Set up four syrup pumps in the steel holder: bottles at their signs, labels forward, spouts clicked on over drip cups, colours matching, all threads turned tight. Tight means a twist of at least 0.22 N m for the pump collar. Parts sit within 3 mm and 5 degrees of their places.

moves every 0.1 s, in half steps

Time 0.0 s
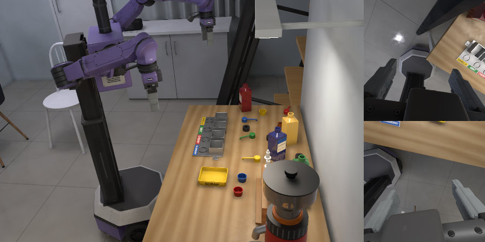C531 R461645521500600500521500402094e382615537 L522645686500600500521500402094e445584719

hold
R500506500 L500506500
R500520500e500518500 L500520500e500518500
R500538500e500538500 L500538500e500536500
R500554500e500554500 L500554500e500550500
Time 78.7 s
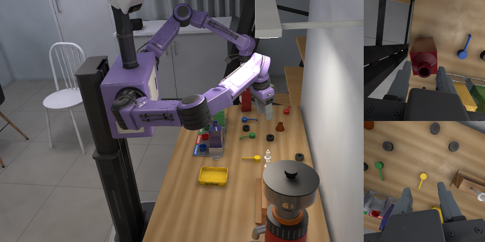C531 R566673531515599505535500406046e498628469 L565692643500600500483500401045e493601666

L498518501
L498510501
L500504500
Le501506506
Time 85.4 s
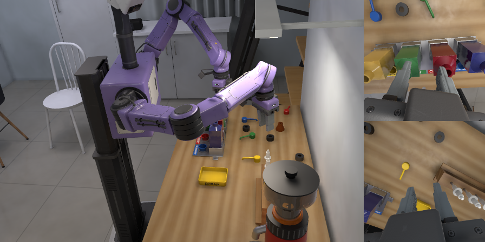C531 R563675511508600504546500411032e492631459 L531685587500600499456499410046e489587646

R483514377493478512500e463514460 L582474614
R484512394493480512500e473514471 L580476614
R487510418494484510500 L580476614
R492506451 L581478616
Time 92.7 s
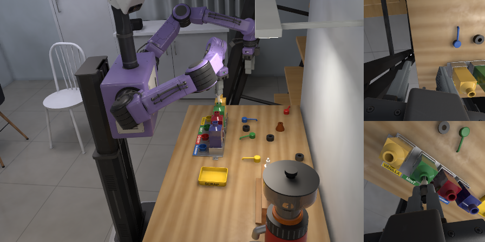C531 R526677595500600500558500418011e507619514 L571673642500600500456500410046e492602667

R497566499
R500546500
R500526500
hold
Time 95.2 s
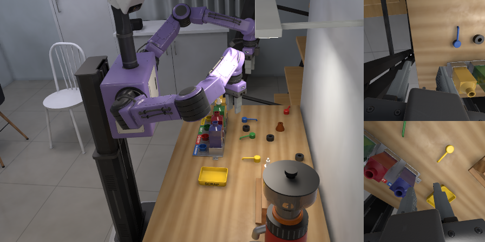C531 R537673545501600501566500425031e497621471 L571673642500600500456500410046e492602667

R532498346498492501500e442526413
R532500346498492501500e442528422
R530502347498492501500e444528431
R531502349498492501500e443528437
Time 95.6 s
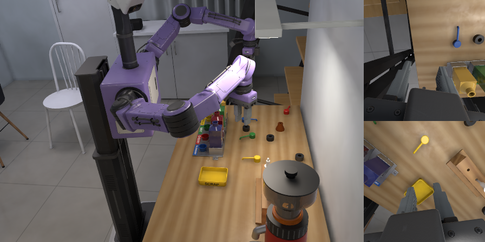C531 R543672518500600501569500428031e488626457 L571673642500600500456500410046e492602667

R531502349498492501500e448526448
R533500348498492501500e451526455
R531502349498492501500e457524463
R531502349498492501500e460520468
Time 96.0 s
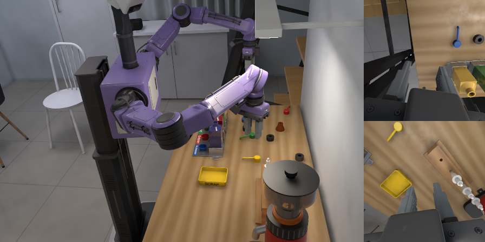C531 R549673494500600501573501431031e480630449 L571673642500600500456500410046e492602667

R531506349498492501500e468518476
R530510352499492498500e474522479
R527520369499492498500
R521532396
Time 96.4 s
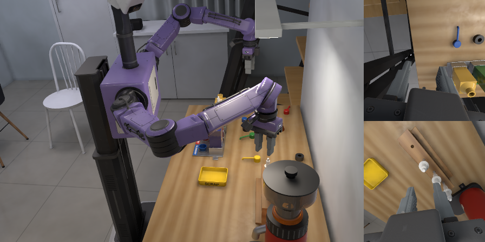C531 R553674474500600501575501434031e476633446 L571673642500600500456500410046e492602667

R513532431498494501500
R508522465
hold
R501504497
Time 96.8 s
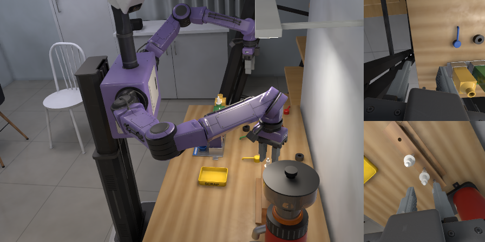C531 R555678465499600500577501436031e475635445 L571673642500600500456500410046e492602667

hold
hold
R500524500
R501546502500500500495
R501564502
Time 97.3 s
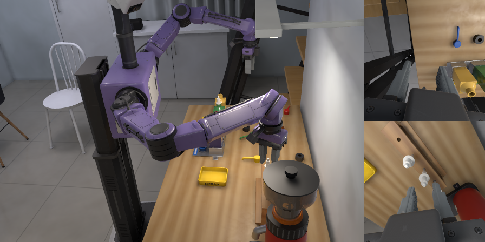C531 R555680465500600500577500436029e475636445 L571673642500600500456500410046e492602667

R500568500500500500495
R500556500
R500540500499500498496
hold
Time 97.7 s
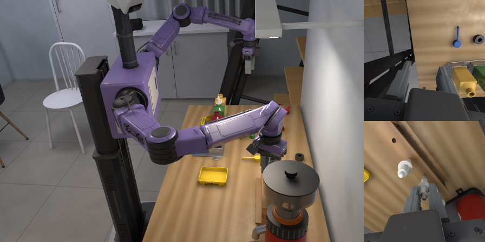C531 R555690465499600500577500436017e474639444 L571673642500600500456500410046e492602667

R500510500
hold
hold
hold
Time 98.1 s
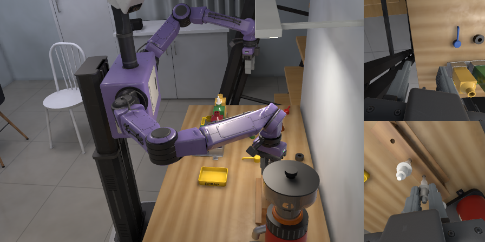C531 R555692466500600500577500436017e474639444 L571673642500600500456500410046e492602667

R500500500500500500495
hold
R500500500500500500496
hold
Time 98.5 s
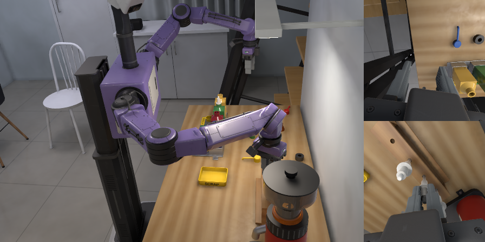C531 R555692466500600500577500436012e474639444 L571673642500600500456500410046e492602667

R500496500500500500496
R500472500e503500501
R500444500
R498408501
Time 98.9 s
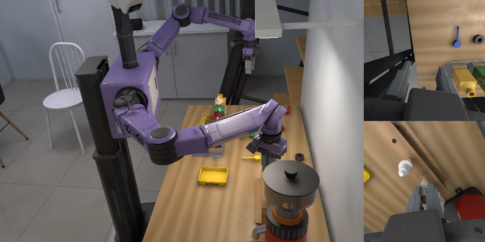C531 R555687465500600500577500436011e474639444 L571673642500600500456500410046e492602667

R498380501
R498362501
R499358503
R497366512e517450521
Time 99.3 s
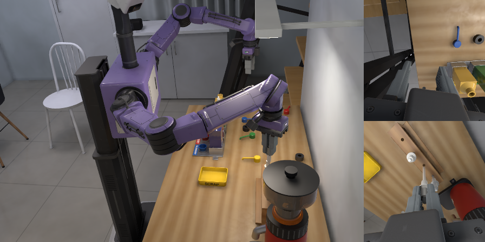C531 R555665466500600500577500436011e476631446 L571673642500600500456500410046e492601667

R491382531
R481408565
R471434596
R464460622
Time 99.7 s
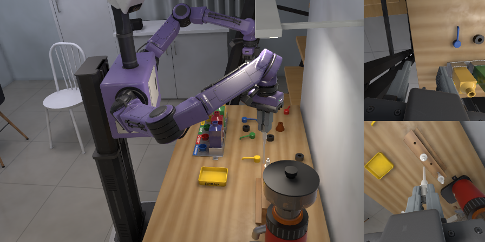C531 R553652474500600500577499436011e477624449 L571673642500600500456500410046e492602667

R458478634
R458490638e514476520
R457498641e521478525
R457500641e526478530
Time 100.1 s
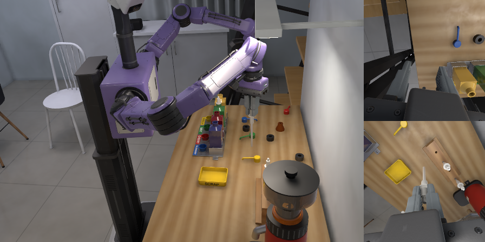C531 R546649498500600499577499436011e479619452 L571673642500600500456500410046e492602667

R457500641e528474535
R456500642e534472542
R456500642e537472549
R456500642
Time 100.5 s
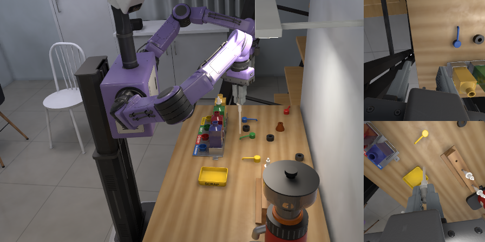C531 R539649521500600499577499436011e484614459 L571673642500600500456500410046e492602667

R457500641503500501500
R457500641e539466572
R458502643e540470578
R458502643e539472585
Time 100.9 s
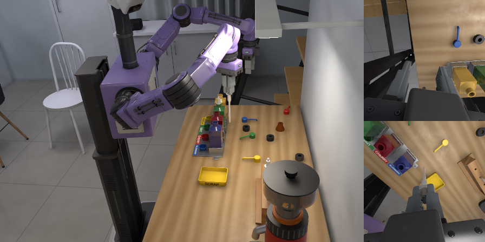C531 R532649543500600499577500436011e490609470 L571673642500600500456500410046e492602667

R459502640e538472593
R459502640e534474597
R459506636e528478600
R464514618e523488589
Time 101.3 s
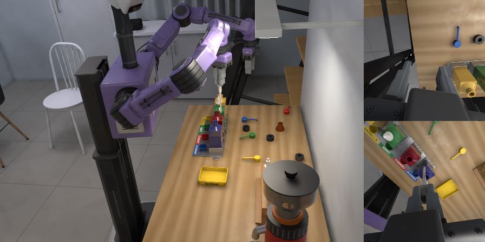C531 R525650565500600499577500436011e496604485 L571673642500600500456500410046e492602667

R473518591e518496569
R485516556e514502542
R493510528
hold
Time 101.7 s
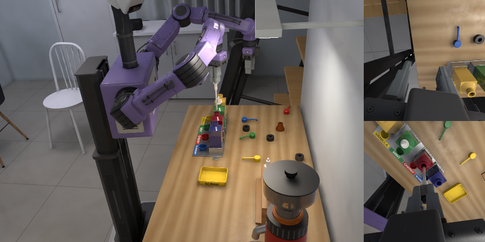C531 R522652574500600500577500436011e498604494 L571673643500600500456500410046e492602667

hold
hold
hold
R498508501499500498500
R497518499
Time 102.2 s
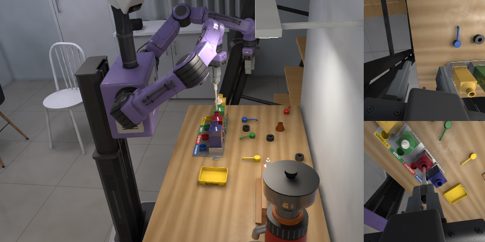C531 R522653575500600500577500436011e498604494 L571673642500600500456500410046e492602667

R497536499501500497500
R497554499
R499582498e522540490
R499606498500500500500e527554491
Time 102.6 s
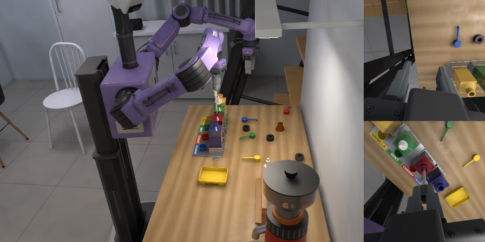C531 R522662574501600500577499436011e500607493 L571673642500600500456500410046e492602667

R500620500e530562494
R500622500e527560496
R498608501e523554498
R497590499e519548498
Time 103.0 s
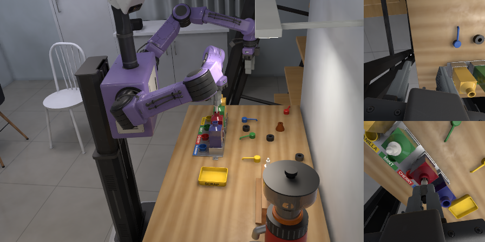C531 R522681574501600500577499436011e505616493 L571673642500600500456500410046e492602667

R497566499
R499546498
R500526500
hold
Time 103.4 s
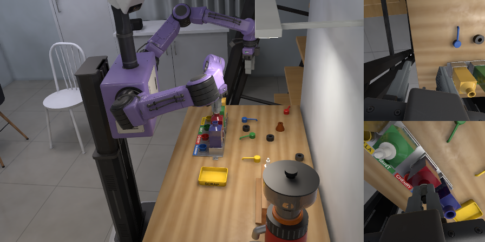C531 R522688574501600500577499436011e506621492 L571673642500600500456500410046e492602667

hold
hold
hold
R500502500500500500520
hold
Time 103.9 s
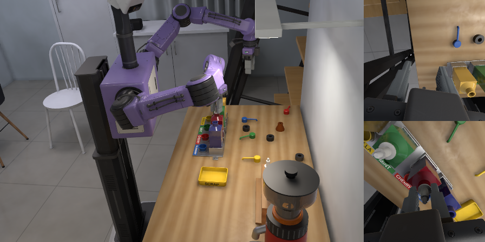C531 R522688574501600500577499436031e506621492 L571673642500600500456500410046e492602667

hold
hold
R500486500
R500462500
R503444488
